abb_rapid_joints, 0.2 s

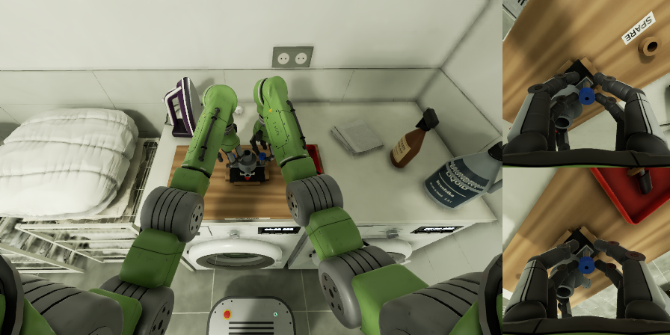R joints -15 28 43 37 128 137 -85, 615 -54 126, 0 0 -100, -67 -75 0, 21, tips 18 -18 146, 18 19 146, -18 21 147, -18 -20 147. L joints -13 12 70 23 47 -131 -71, 583 82 127, 1 0 -100, 67 74 0, 20, tips 18 18 146, 18 -18 147, -18 -20 146, -18 22 147. Torso joints 802. Base. Head 0 54. Camera 108 0 744, 58 0 -82, 0 -100 0
T_ROB_R: MoveAbsJ [-15.2,27.8,42.6,37.1,128.1,137.1,-85.0], vmax, fine, tool0;
T_ROB_R: g_MoveTo 20.7;
T_ROB_R: Set_thumb [18.4,-18.0,146.5];
T_ROB_R: Set_index [18.4,18.8,146.3];
T_ROB_R: Set_middle [-18.4,20.9,146.9];
T_ROB_R: Set_ring [-18.4,-20.3,147.1];
T_ROB_L: MoveAbsJ [-13.1,11.8,69.8,22.9,47.4,-130.7,-71.4], vmax, fine, tool0;
T_ROB_L: g_MoveTo 20.3;
T_ROB_L: Set_thumb [18.4,18.2,146.5];
T_ROB_L: Set_index [18.4,-18.1,146.5];
T_ROB_L: Set_middle [-18.4,-20.2,146.3];
T_ROB_L: Set_ring [-18.4,21.8,146.6];
Set_torso [802.0];
Set_base [0.0,0.0,0.0];
Set_head [-0.1,54.4];

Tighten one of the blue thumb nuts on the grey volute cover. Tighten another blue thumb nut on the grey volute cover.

T_ROB_R: MoveAbsJ [-15.2,27.3,42.5,38.3,127.4,138.0,-80.9], vmax, fine, tool0;
T_ROB_R: g_MoveTo 15.1;
T_ROB_R: Set_thumb [18.3,-14.9,145.0];
T_ROB_R: Set_index [18.4,13.8,144.8];
T_ROB_R: Set_middle [-18.4,14.5,144.4];
T_ROB_R: Set_ring [-18.4,-13.8,144.5];
T_ROB_L: MoveAbsJ [-13.0,12.8,68.7,23.0,48.2,-131.8,-75.6], vmax, fine, tool0;
T_ROB_L: g_MoveTo 16.0;
T_ROB_L: Set_thumb [18.4,16.3,146.5];
T_ROB_L: Set_index [18.4,-16.2,146.6];
T_ROB_L: Set_middle [-18.4,-17.3,146.3];
T_ROB_L: Set_ring [-18.4,20.4,146.0];
Set_base [-0.2,0.1,0.0];
